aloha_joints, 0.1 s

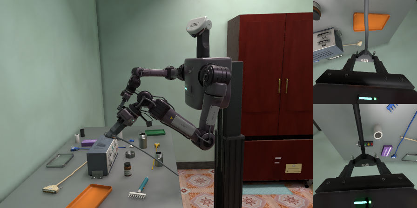R joints 31 85 -27 113 -71 -26 118, 505 -446 234, 51 -19 -84, 18 98 -12, 67. L joints 9 -2 12 122 -34 -83 -5, 567 258 252, 73 5 -68, 29 89 37, 54. Torso joints 774. Base. Camera 546 1243 566, -17 -97 -19, -98 18 -3
[0.157, -0.027, 0.214, 2.138, -0.590, -1.452, -0.079, 0.49, 0.537, 1.484, -0.470, 1.972, -1.231, -0.446, 2.057, 0.61, 0.774, 0.000, 0.000, 0.000]

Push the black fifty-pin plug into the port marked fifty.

[0.152, -0.021, 0.211, 2.136, -0.588, -1.446, -0.075, 0.40, 0.611, 1.392, -0.498, 2.068, -1.303, -0.500, 2.160, 0.52, 0.776, 0.000, 0.000, 0.000]
